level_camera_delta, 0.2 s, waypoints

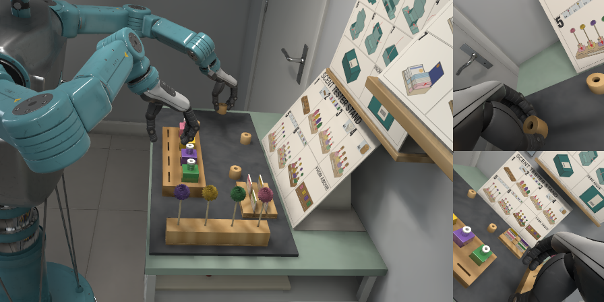R -59 502 861, 0 100 0, 98 0 18, 50, tips 15 14 124, 24 79 125, 7 79 125. L 72 640 1334, -2 100 -2, -83 -3 -55, 24, tips 15 -27 125, 24 -65 126, 6 -66 125. Base. Camera 715, 7 52 85, 99 -13 0

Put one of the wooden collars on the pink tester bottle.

R501500500500500500501t500500500i500500500m500500500 L457471436496421503485t502486497i499507498m500506498 B500500500
